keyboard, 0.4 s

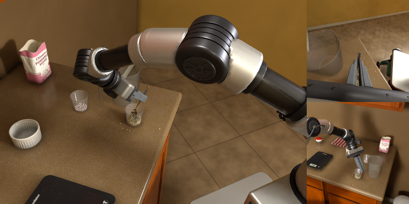R -7 638 748, 51 74 44, 65 0 -76, 7. Camera 728, 3 66 75, 100 -5 0

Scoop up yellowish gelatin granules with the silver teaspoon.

> d3 f5 s5 k7 j7 x7
